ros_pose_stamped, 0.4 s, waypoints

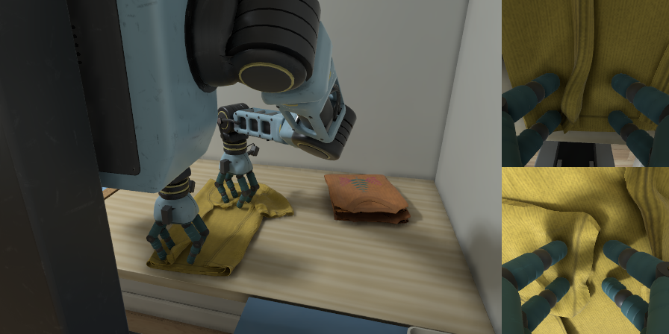R 483 -44 20, 0 0 -100, -36 -93 0, 28, tips 18 -22 131, 19 22 131, -19 23 131, -19 -22 131. L 228 -4 19, 0 0 -100, 7 -100 0, 41, tips 18 29 131, 19 -29 131, -19 -30 131, -19 29 131. Base. Camera -339 -333 465, 89 27 -38, 28 -96 -2
right_pose: {position: {x: 0.4828, y: -0.0436, z: 0.0199}, orientation: {x: 0.983, y: -0.183, z: 0.000, w: 0.001}}
right_gripper: {position: 0.0284}
right_thumb: {thumb_x: 0.0184, thumb_y: -0.0223, thumb_z: 0.1309}
right_index: {index_x: 0.0186, index_y: 0.0223, index_z: 0.1310}
right_middle: {middle_x: -0.0186, middle_y: 0.0226, middle_z: 0.1310}
right_ring: {ring_x: -0.0186, ring_y: -0.0224, ring_z: 0.1311}
left_pose: {position: {x: 0.2276, y: -0.0043, z: 0.0192}, orientation: {x: -0.999, y: -0.033, z: 0.000, w: 0.000}}
left_gripper: {position: 0.0411}
left_thumb: {thumb_x: 0.0184, thumb_y: 0.0288, thumb_z: 0.1312}
left_index: {index_x: 0.0186, index_y: -0.0285, index_z: 0.1308}
left_middle: {middle_x: -0.0186, middle_y: -0.0298, middle_z: 0.1309}
left_ring: {ring_x: -0.0186, ring_y: 0.0289, ring_z: 0.1312}
base: {forward: 0.0000, left: 0.0000, turn_left: 0.000}

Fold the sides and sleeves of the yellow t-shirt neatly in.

right_pose: {position: {x: 0.4812, y: -0.0464, z: 0.0203}, orientation: {x: 0.983, y: -0.183, z: 0.000, w: 0.001}}
right_gripper: {position: 0.0282}
right_thumb: {thumb_x: 0.0184, thumb_y: -0.0218, thumb_z: 0.1309}
right_index: {index_x: 0.0186, index_y: 0.0220, index_z: 0.1308}
right_middle: {middle_x: -0.0186, middle_y: 0.0223, middle_z: 0.1309}
right_ring: {ring_x: -0.0186, ring_y: -0.0221, ring_z: 0.1310}
left_pose: {position: {x: 0.2269, y: 0.0026, z: 0.0197}, orientation: {x: -0.999, y: -0.033, z: -0.001, w: 0.000}}
left_gripper: {position: 0.0421}
left_thumb: {thumb_x: 0.0184, thumb_y: 0.0289, thumb_z: 0.1312}
left_index: {index_x: 0.0186, index_y: -0.0294, index_z: 0.1308}
left_middle: {middle_x: -0.0186, middle_y: -0.0324, middle_z: 0.1310}
left_ring: {ring_x: -0.0186, ring_y: 0.0294, ring_z: 0.1311}
base: {forward: 0.0002, left: 0.0000, turn_left: 0.000}
